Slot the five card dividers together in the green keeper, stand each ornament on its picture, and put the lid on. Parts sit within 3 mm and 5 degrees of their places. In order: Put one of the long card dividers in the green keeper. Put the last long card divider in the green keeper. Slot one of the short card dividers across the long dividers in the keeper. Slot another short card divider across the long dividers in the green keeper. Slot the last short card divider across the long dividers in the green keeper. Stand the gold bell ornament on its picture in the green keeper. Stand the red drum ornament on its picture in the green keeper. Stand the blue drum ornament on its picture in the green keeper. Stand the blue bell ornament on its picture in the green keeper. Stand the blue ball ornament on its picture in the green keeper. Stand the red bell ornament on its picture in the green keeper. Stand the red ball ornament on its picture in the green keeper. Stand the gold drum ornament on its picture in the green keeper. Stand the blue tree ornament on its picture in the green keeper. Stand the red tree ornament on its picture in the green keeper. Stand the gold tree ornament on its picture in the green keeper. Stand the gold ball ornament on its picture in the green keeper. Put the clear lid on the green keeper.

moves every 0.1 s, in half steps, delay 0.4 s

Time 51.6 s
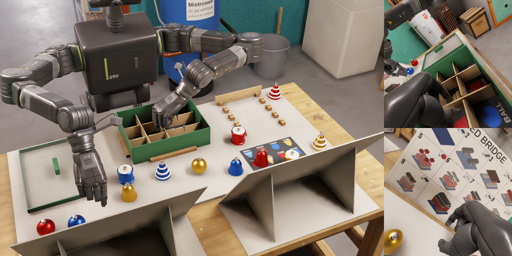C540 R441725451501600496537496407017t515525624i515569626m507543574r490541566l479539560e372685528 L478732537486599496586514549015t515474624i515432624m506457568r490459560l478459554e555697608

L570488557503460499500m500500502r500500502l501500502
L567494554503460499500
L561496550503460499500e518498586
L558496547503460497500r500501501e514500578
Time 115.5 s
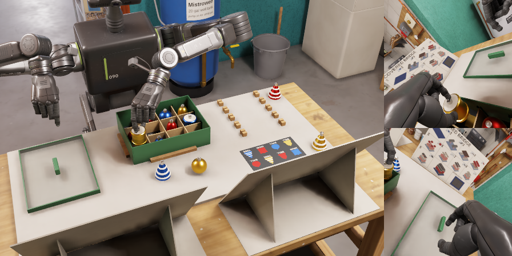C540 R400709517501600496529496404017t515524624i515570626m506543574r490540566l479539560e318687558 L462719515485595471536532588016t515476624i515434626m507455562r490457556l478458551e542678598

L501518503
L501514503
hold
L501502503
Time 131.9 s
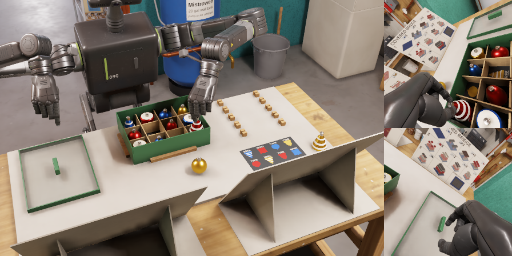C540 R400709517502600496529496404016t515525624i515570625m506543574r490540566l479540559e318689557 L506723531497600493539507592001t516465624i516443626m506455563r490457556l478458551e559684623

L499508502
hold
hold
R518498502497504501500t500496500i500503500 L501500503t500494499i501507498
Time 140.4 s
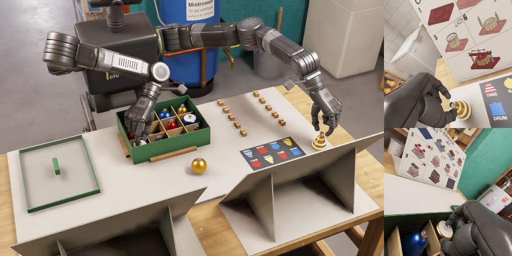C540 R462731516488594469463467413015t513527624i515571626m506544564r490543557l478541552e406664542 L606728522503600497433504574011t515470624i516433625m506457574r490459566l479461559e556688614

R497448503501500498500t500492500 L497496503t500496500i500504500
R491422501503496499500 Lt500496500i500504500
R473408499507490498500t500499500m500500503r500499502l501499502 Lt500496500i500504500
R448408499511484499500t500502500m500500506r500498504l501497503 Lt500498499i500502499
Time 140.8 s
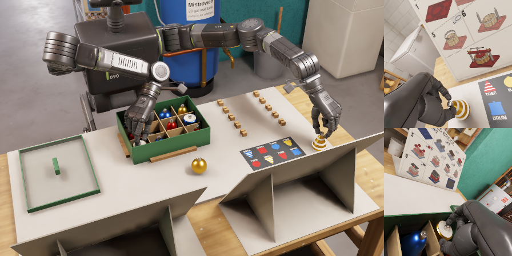C540 R462730516488594469463467413019t514524624i515573626m506544564r490543557l478541552e405663542 L606730522503600497433504574004t515466624i516437625m506457574r490459566l479461559e557689614

R420426501513482498500t501502501m500499507r500500504l500499505 L496488501t500494498i501506498m500500498r500500498l500499498
R401446501513478498500t501502500m500500506r500499505l500499504e368484505 L496472501500502500500t500492497i501508497m500500497r500500497l501500497
R390466501513478498500m500499503r500499505 L489446501498506499500t500491497m500500497l501500497
R386482502513478498500i500499500m500500502l501500502 L480422504498512499500t501492497m500500497r500500497l501500497e488470498
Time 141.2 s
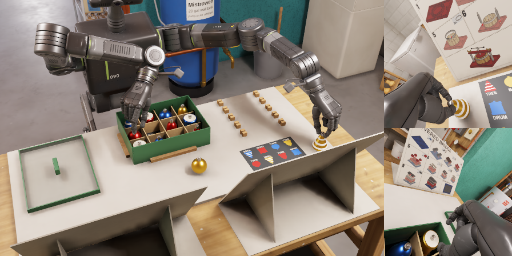C540 R460716516490595471466470411025t514519624i515573626m506544566r490542559l479540553e399658544 L606729522503600497433504574000t515463625i515439626m506457574r490459566l479461559e557689614

R386492502515478499500m500500502 L460412506500516500500m500500497r500500497e489462509
R384496501515476499500l500500502 L436414508500520500500m500500497r500500497l500500498e495462522
R384500501515478499500 L412434511500522500500m500500497r500500497l500500498e504470531
R386498500513480498500l500500501 L398452510500524500500e507478542
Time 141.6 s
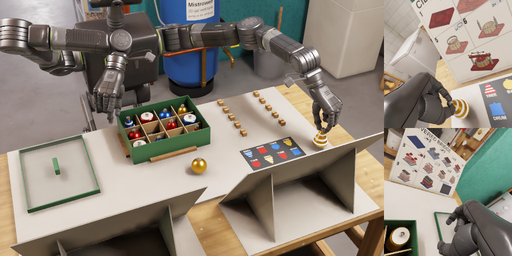C540 R441706517495598479479479405022t515521624i515574626m506543573r490541565l478539557e373654545 L605723522503600496435505576000t515462624i516440625m506456571r490460563l479461557e556688614

R390502501513480500500 L387472511500526500500m500500497r500499497l500499498e510486541
R401506501511482499500e403582531 L384486512499526502500e509492537
R423510502508488501500e432574522 L384492512499526502500m500500497e507494530
R451514501504494499500 L385498510502528501500r499499499l500499499e504496520
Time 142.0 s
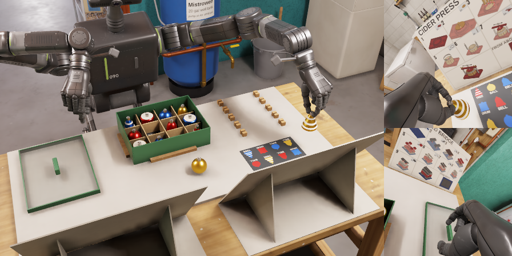C540 R416706517499599490496490401022t515521624i515573626m507543574r490540566l478539559e338667550 L589707524503600496448505585000t515462624i516440625m507456567r490460559l479461553e556679621

R477512501502498501500 L385500510502528501500e502496513
L382498512499530502500m500499498r500499499l500499499e501494511
L384498514499528502500
L384498512499528502500
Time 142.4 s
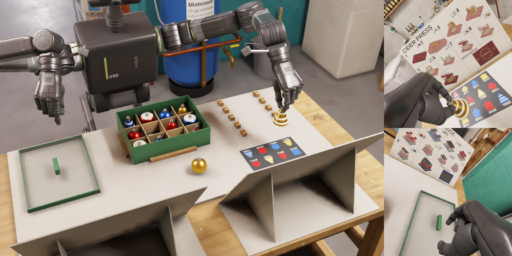C540 R401708518501600495505495400022t515521624i515573626m507543574r490540566l479539559e324679555 L569706526502600495462505592000t515462624i516440625m507456564r490459557l479460552e557678626

L385498510500528500500
L383498510502530501500e490488484
L384498512502530501500e489484484
L384496512499528502500e487484481
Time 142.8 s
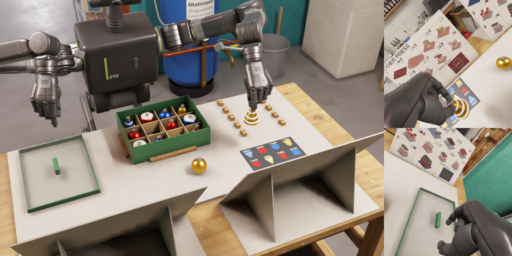C540 R399709517500600496506496400022t515521624i515573626m507543574r490540566l479539559e321682556 L547706528501600495481505598000t515462624i516440625m507455562r490458556l478458551e558677629

L384498512499528502500e485484476
L382500512500528500500e482484471
L385498510500526500500e478482465
L384498512500526500500e475482462
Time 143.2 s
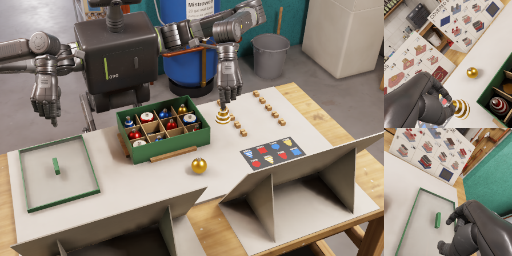C540 R399709517500600496505496400022t515521624i515573626m507543574r490540566l479539559e322682556 L521706530500600495503505600000t515462624i516440625m507455562r490458556l478458551e556674626

L384498512499524502500e471482459
L384498512499524502500e466478457
L391502512499522502500e464478456
L401504512500520500500e463480458
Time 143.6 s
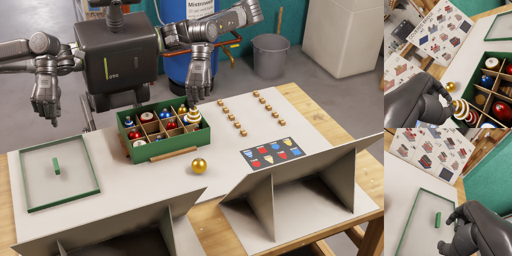C540 R399709517500600496505496400022t515521624i515573626m507543574r490540566l479539559e322682556 L498706531500600496521504598000t515462624i516440625m507455562r490458556l478458551e551671619

L423508510500514500500
L453512508499508502500
L480510504499504502500
L495506503
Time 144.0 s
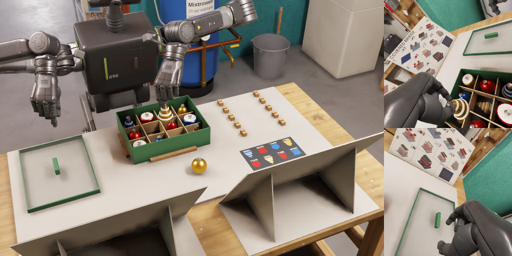C540 R399709517501600495505495400022t515521624i515573626m507543574r490540566l479539559e322682556 L476706533499600496535505593000t515462624i516440625m507455562r490458556l478458551e544666611

hold
L501498503
hold
hold
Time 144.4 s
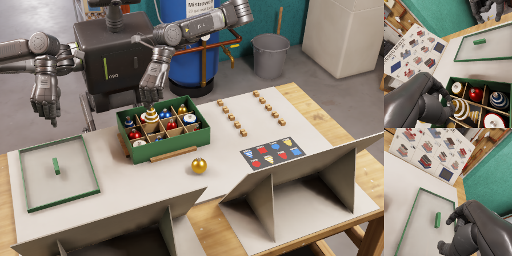C540 R399709517500600496505496400022t515521624i515573626m507543574r490540566l479539559e322682556 L470709534498600496539505592000t515462624i516440625m507455562r490458556l478458551e542666608

hold
R503498503 L503498503
R505498504 L505500504
L505500504
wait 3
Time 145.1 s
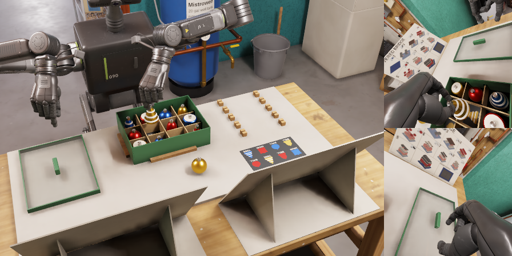C540 R399709517501600496505496400022t515521624i515573626m507543574r490540566l479539559e322682556 L470709534498600496539505592000t515462624i516440625m507455562r490458556l478458551e542666608

L502516507
L503536511498500499500
L503554511
R501496503 L502558507e509516497
L501556503e504514493
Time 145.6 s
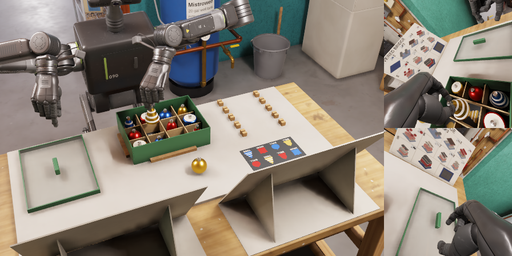C540 R400709517501600496505496400022t515521624i515573626m507543574r490540566l479539559e322681556 L470709534498600496539505592000t515462624i516440625m507455562r490458556l478458551e543667608

L499548502
L499538502
L501528503
L501518503
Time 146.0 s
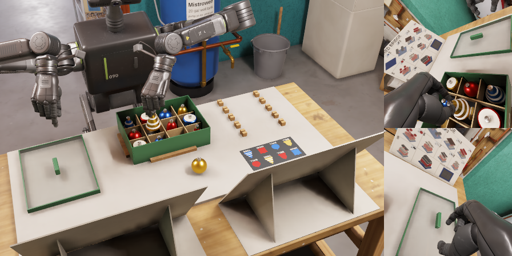C540 R400709517501600496505496400022t515521624i515573626m507543574r490540566l479539559e322682556 L470720535498600495539505592000t515462624i516440625m507455562r490458556l478458551e544670607

L501512503
hold
hold
L501498503
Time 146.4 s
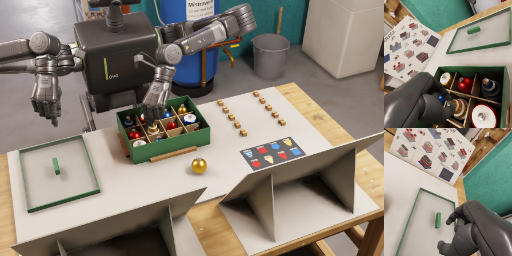C540 R399709517501600496505496400022t515521624i515573626m507543574r490540566l479539559e322682556 L470727535498600495539505592000t515462624i516440625m507455562r490458556l478458551e545672606

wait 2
Rt500495500i500504499 L501500503t501496499i501504499
Lt500501500i500501500
Ri500504500 Li500499500
L501500503t500502500i500498500
Lt500502500i500498500
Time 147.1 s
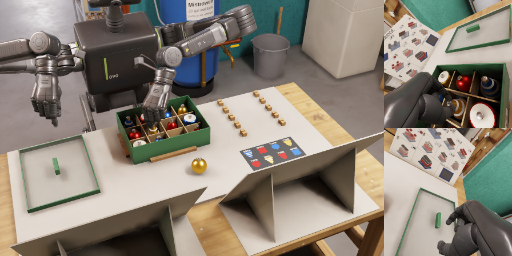C540 R399709517501600496505496400022t515521624i515573626m507543574r490540566l479539559e322682556 L470729535498600495539505592000t515462624i516440625m507455562r490458556l478458551e545673606

L501494503t500503500i500497500
L501478503t500510500i499492500m500501504r500501502l500500502
R503498503 L501458503497498501500i499494500r500502506l500501503
R518498504497502501500 L508434507497490501500t500507500m500500507l501502506e495470522
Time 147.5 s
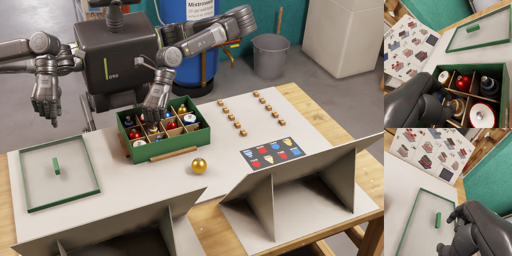C540 R399709517501600496505496400029t515517624i515578625m506543574r490540566l479539559e322682556 L470729535498600495539505592002t515464624i516438625m507455562r490458556l478458551e545673606

R537498504496504501500 L519416513500482500500t500503500m500500506e494460532
R565496502493510502500 L542412525500474500500t500502500m500500503r500500502l500500503e505462550
R588498502491514501500 L568424537500468500500m499500502r500500502l500500502e518474565
R605498501489518503500 L587446548500464500500m499500502r500500502l500500502e529488577
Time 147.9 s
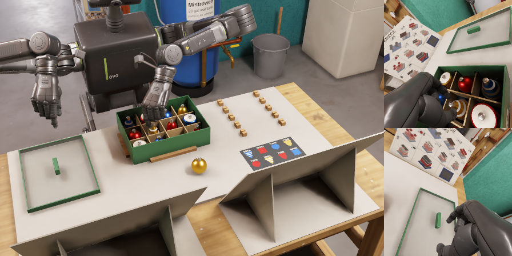C540 R400709517501600496505495400029t515516624i515578626m506543574r490540566l479539559e323681555 L470724535498600494538506592015t515473624i515431625m507456566r490460560l478459553e545670608

R613498502487522502500 L597466555502462501500r500500502e532500580
R614498500484524503500 L597484555502460501500m500500502r500500502e533512578
R614498500482524503500 L597490555500460500500m500500502l500501501e531516578
R615504502484524503500 L596498555501460498500m500500502e531526571
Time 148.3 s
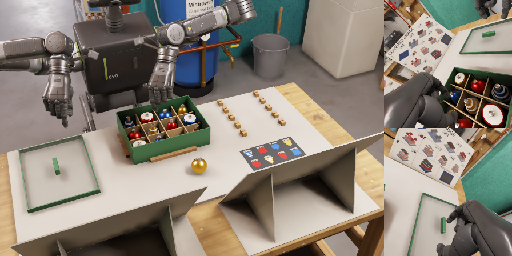C540 R413709517499600491498491400029t515516624i515578626m506543574r490540566l479539559e338669548 L480708540499600494520506598017t515475624i515431625m506456571r490460564l479460558e548664620

R613508502485522501500e656458507 L594496552501460498500e532540561
R609520500485522501500e653474515 L594500552502460501500m500500501e530548554
R601532500485522501500e643494514 L594498552502460501500
R580550501487518502500 L596496553503460499500e524548554
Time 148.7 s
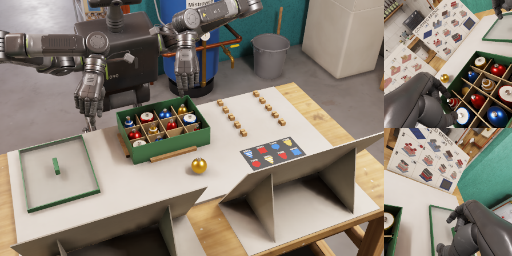C540 R433709516495598482485482403029t515516624i515578626m506543574r490540566l479539559e360660543 L497706549500600494497506600017t515476624i515431625m506456573r490460566l479461559e553667632

R552562501489514501500 L596498553501462498500e519552551
R525554500492510499500 L596500553501462498500
R508540501 L596500555501464498500
R499518502498502499500 L589500550503468499500
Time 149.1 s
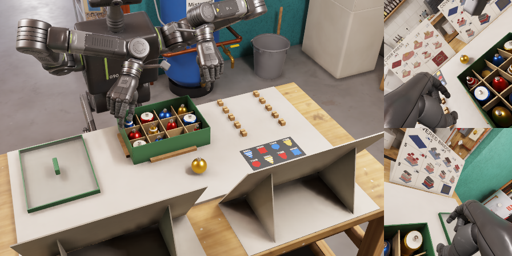C540 R457714516489596473468471410029t515516624i515578626m506543574r490540566l479539559e396656545 L519706561501600495466505594017t515476624i515431625m506457574r490460566l478461560e560677647

L578504545502472501500
L553510530500482500500
L530514518501490498500
L510510508
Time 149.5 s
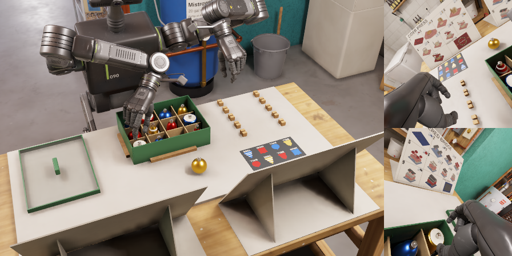C540 R462723516487594469463466413029t515516624i515578626m506543574r490540566l479539559e404660544 L536706570502600495446505584017t515476624i515431625m506457574r490460566l478461560e563685656

hold
hold
hold
hold
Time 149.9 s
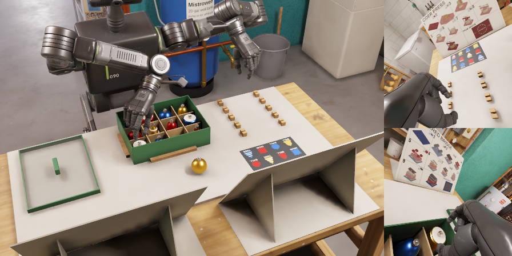C540 R462724516487594469463466413029t515516624i515578626m506543574r490540566l479539559e404660544 L548708577502600496435504576017t515476624i515431625m506457574r490460566l478461560e563692662

L496496501
R496498501 L494496500
L492496499
hold
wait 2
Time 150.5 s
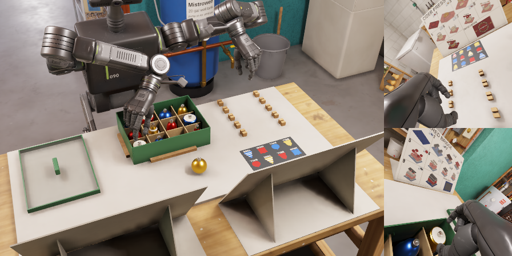C540 R462724516487594469463466413029t515516624i515578626m506543574r490540566l479539559e404660544 L548709577503600497435504576017t515476624i515431625m506457574r490460566l478461560e564693662

R498514499t500504501i500495500 L490498484500502500500
R498528499t500505501i500494500 L482498467500508500500
R498534499t500505500i500494500 L466498438500514500500e497462457
R497526501t500505500i500494500 L456496416500520500500e494452441
R495516503t500505500i500494500 L448494403498526499500
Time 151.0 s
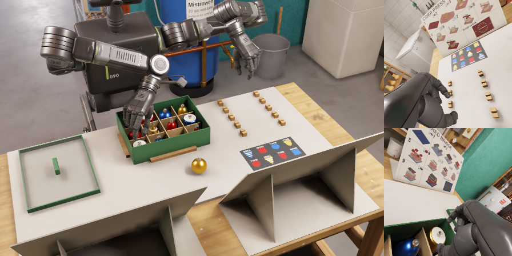C540 R462724516487594469463466413029t515517624i515578626m506543574r490540566l479539559e404661544 L548709577503600497435504576017t515476624i515431625m506457574r490460566l478461560e564692661

R495508503t500504500i500494500 L446496396498528499500
Rt500502500i500498500 L443498393498532499500
Rt500504499i500494499m500500499 L443498393498532499500
Rt501508498i502490497m500500497r500500497l500500498 L443496393498534499500e476476412
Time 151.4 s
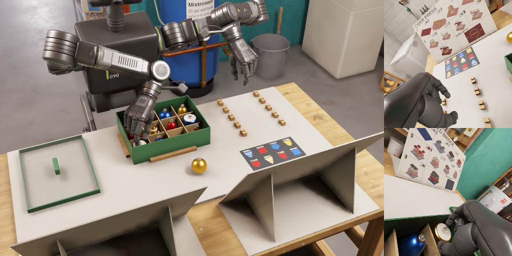C540 R462730515487594469463466413018t515523625i515570626m507543574r490540566l479539559e405663542 L542709564502600497443504582017t515476624i515431625m506457574r490460566l478461560e562683650

Rt501508498l501500497 L444496391498534499500e471478410
Rt501510498i502489497m500500497r500500497 L445496391497534501500e467486409
Ri501490498m500500497r500500497l501501497 L444498391497534501500e463492408
R497496501m500500497 L445500393498534499500
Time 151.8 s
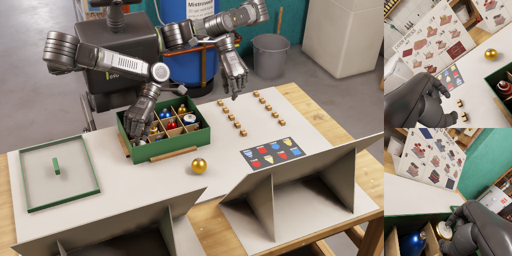C540 R462731515487594469463466413015t515525625i515568626m507543574r490540566l479539559e406663542 L531709542502600496462504592017t515476624i515431625m506457574r490460566l478461560e559677632

R497492501m500500497r500500497l500500498 L443504393498532499500
R497492501m500500497r500500497l500500498 L445518393497532501500
L449534401497530501500
Rm500500497r500501497l500501498 L461556422498526499500
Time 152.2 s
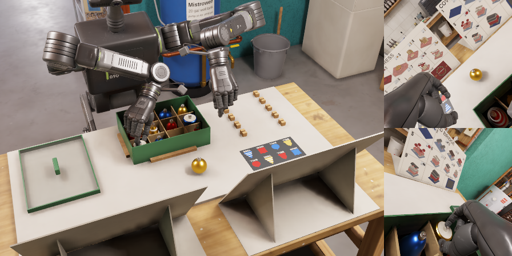C540 R462731515487594469463466413015t515525624i516567625m507543570r490540562l479539556e406663542 L522709523501600496481504598017t515476624i515431625m506457574r490460566l478461560e553675618

L473566449498520499500e478536453
L485558474498514499500
Rm500501498r499501499l500501499 L494538492498508499500
L498520499498504499500
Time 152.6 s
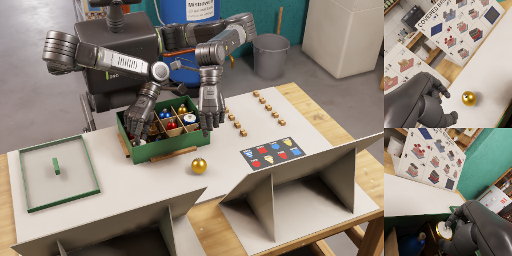C540 R462730515487594469463466413015t515525624i515567626m507543567r491540559l479540553e406663543 L511713503499600496503504600017t515476624i515431625m506457574r490460566l478461560e544678600

hold
Rm500501499r500501499
R498498499
hold
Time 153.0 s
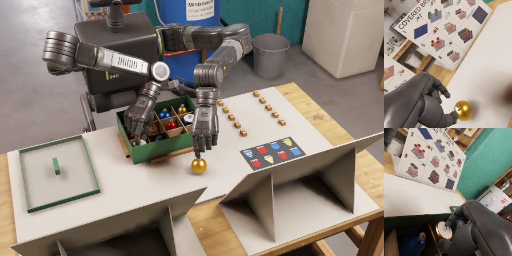C540 R462730515487594469463466413015t515525624i515567626m507544564r490542557l478541552e405663543 L508724495500600496514504599017t515476624i515431625m506457574r490460566l478461560e542684594

R499500502499500497500
R498504506
R498506506499502496500
hold
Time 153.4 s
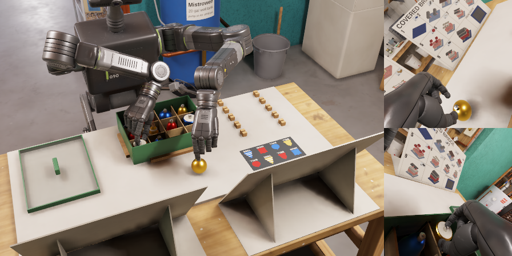C540 R462730515487594469463466413016t515525624i515567626m507545562r490542556l478541551e405663543 L508725495500600495514505599017t515476624i515431625m506457574r490460566l478461560e542685594

hold
hold
Rt501505499i501495499 L497512501t500496500i500504500
R499502504t501500500i500499500 L497524503
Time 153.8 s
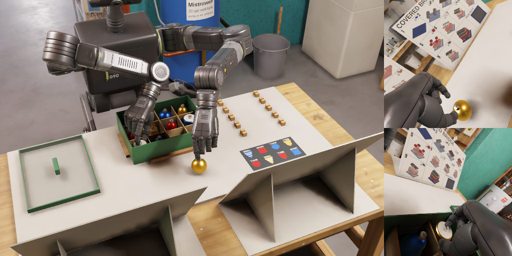C540 R462731516488594469462466414016t515525624i515567626m507545562r490543556l478541551e406663542 L508725495499600495514505599017t515476624i515431625m506457574r490460566l478461560e542685594

Rt500499500i500501500 L499528504t500496500i500505500
Rt500498500i500501500 L499520502500500500500t500497500i500505500
R499498502t500496500i500501500 L499512502t500497500i500505500
R499494502t500495500i500502499 L497506501t500497500i501505500
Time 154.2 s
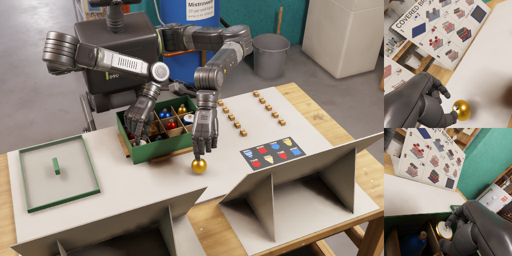C540 R462731516488594469462467414016t515525624i516568626m507545562r490543556l478541551e406663542 L507727495499600495514505599014t515474624i515432625m506457574r490460566l478461560e542685594

R499480502t500492500i500504499m500499504r500500503l500499502 Lt500497500i501505500
R499462504498498499500t501492500i500503499m500498507r500499504l501498505 Lt500497500i501505500
R493434502500496500500t501493500i500501500m500499508r500498507l500499504 Lt500497500i500505500
R485414501504492499500t501499500m500500507 Lt500496500i500505500
